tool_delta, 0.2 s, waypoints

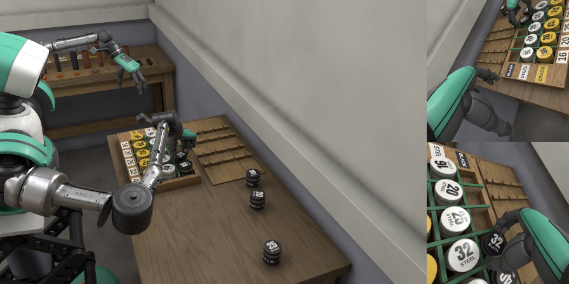R -121 718 1051, -1 100 0, 41 1 91, 50, tips 15 13 124, 24 79 126, 7 78 125, -10 42 56, -22 42 51. L -341 601 1361, -1 100 -1, -91 -1 41, 93, tips 15 7 124, 24 -101 126, 7 -101 125, -10 -40 66, -21 -39 60. Base. Camera 1642, 0 54 84, 100 1 0

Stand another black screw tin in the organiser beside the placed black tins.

R500500500500500500507t500496500i500503500m500504500r500499504l501499505 L500500500t500500500i500500500m500499499r500500500l500500500 B500500500
